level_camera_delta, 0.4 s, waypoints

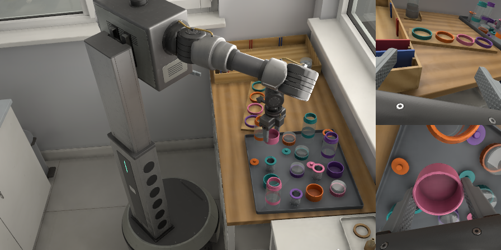R 243 1176 1189, 0 100 0, 73 0 68, 62. L -25 1191 1730, 89 17 -42, -43 0 -90, 110. Base. Camera 1305, -6 68 74, 100 9 0

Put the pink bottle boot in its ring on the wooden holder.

R495421552499500500490 L500500500 B500500500
